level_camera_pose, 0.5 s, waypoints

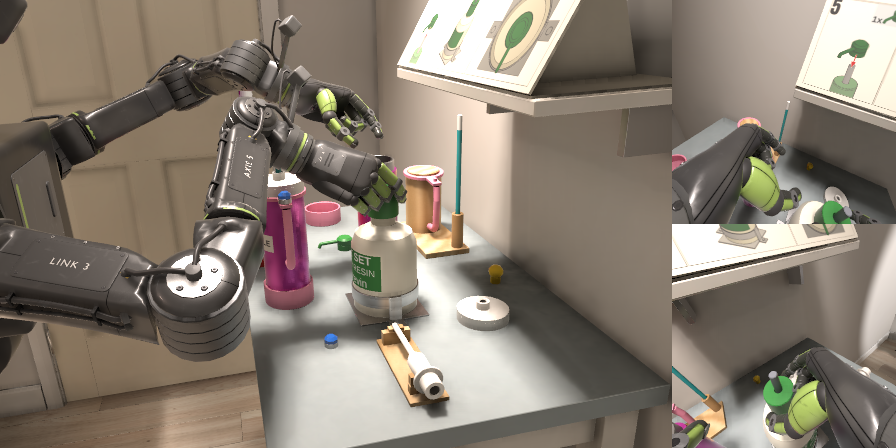R 53 255 818, 47 68 57, 78 -1 -63, 35, tips 15 12 124, 15 81 125, 6 43 74, -10 40 66, -21 39 60. L 37 187 924, 57 68 -46, -63 1 -77, 34, tips 14 -13 124, 15 -81 126, 7 -44 74, -10 -40 66, -22 -39 59. Base. Camera 446, -2 34 94, 100 5 0
R513564455547568557578499437035t500500500i500500500m500500500r500500500l500500500 L509547481557568454437501423034t500500500i500500500m500500500r500500500l500500500 B500500500

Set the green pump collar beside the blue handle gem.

R514564455527568569593500464010t503543487i505458487m500500497r500500497l501500497 Li500499500
